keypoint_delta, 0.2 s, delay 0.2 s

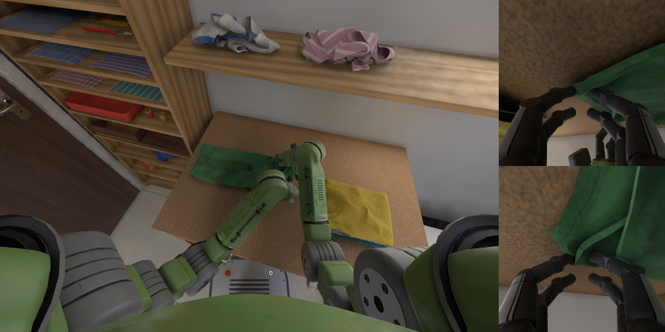R 168 677 470, -9 85 51, -98 0 -17, 23, tips 19 -20 144, 18 19 143, -18 18 143, -18 -18 143. L 161 676 318, 38 85 36, -68 0 74, 20, tips 18 20 144, 18 -16 143, -18 -16 143, -18 16 143. Base. Head 0 57. Camera 1502, 0 84 54, 100 0 0

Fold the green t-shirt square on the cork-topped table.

R500500500494499499506500501t500503501i500497501m500498501r500502501 L500500500497500503504500497t500502502i500496503m500496502r500505502 B500500500
